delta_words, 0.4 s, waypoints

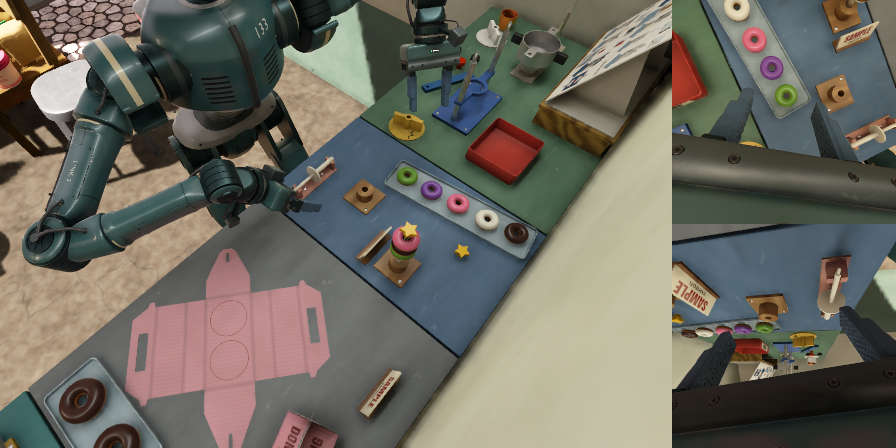R -88 682 473, 53 75 39, -73 17 66, 110. L 201 581 643, 11 86 -50, -98 0 -22, 62. Base. Camera 1627, 0 86 50, 100 0 0

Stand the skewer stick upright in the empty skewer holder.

R right 11 down 15 away 106 tipaway 6 cw 1 tipleft 8 L right 0 B500500500
